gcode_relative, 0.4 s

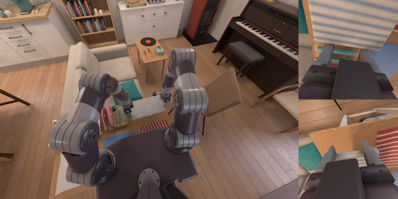R 382 -269 113, -1 0 -100, -100 0 1, 72. L 381 31 113, -1 1 -100, -100 0 1, 72. Base. Camera 9 -23 859, 50 -16 -85, -30 -95 0

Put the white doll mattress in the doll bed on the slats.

T1 G91 G1 X3.6 Y35.1 Z49.4 A0.0 B0.0 C0.0 S72.0
T2 G91 G1 X3.4 Y39.6 Z50.1
